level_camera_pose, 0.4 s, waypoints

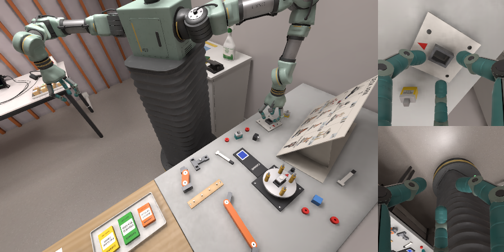R -643 411 674, 0 100 0, 45 0 89, 44, tips 0 -30 146, 26 15 146, -26 15 146. L 336 672 651, -1 100 -1, -100 0 4, 46, tips 0 31 147, 27 -15 147, -27 -16 146. Base. Camera 725, -10 72 69, 99 14 0
R339603418500600500545500589044t500500500i500500500m500500500 L584668413499600499400500504046t500500500i500500500m500500500 B500500500

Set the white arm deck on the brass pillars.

Rt500499500 L584675412500600499400500504038t500495500i495502500m503502500
